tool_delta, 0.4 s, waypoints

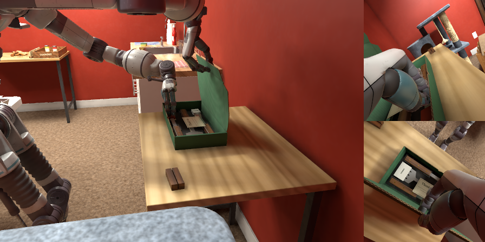R 107 219 1115, 68 73 12, -71 69 -13, 0, tips 22 49 152, 31 68 154, 5 70 154. L -61 449 1199, 7 91 -42, -17 42 89, 0, tips 21 -50 153, 30 -64 155, 6 -63 154. Base. Camera 502, 0 38 92, 100 1 0

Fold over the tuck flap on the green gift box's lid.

R501525495524500500500t504528488i498480491m501491496 L500500500500500500500t501498499i500503499m500500500 B500500500
